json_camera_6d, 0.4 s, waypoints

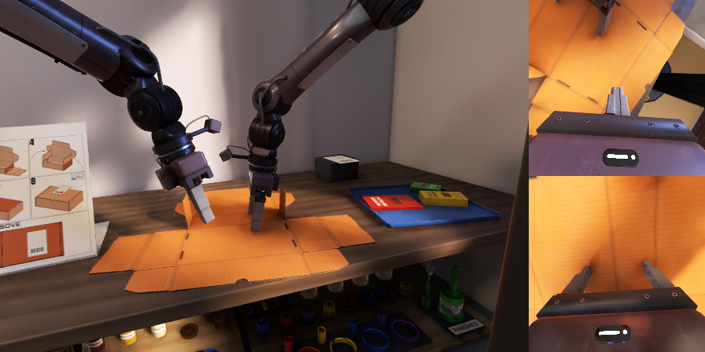R -26 101 704, -15 96 23, -12 -25 96, 95. L -108 73 534, 34 89 30, 58 5 -81, 0. Base. Camera 293, -5 -97 -26
{"right": {"position": [-0.026, 0.101, 0.704], "rotation": [-0.982, -0.119, -0.149, -0.116, -0.249, 0.962], "gripper": 0.095}, "left": {"position": [-0.108, 0.073, 0.534], "rotation": [0.743, -0.448, 0.497, 0.578, 0.053, -0.815], "gripper": 0.000}, "base": [0.000, 0.000, 0.000]}

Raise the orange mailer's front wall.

{"right": {"position": [-0.024, 0.111, 0.705], "rotation": [-0.981, -0.121, -0.150, -0.116, -0.250, 0.961], "gripper": 0.095}, "left": {"position": [-0.084, 0.097, 0.480], "rotation": [0.896, -0.367, 0.251, 0.332, 0.177, -0.926], "gripper": 0.000}, "base": [0.000, 0.000, 0.000]}
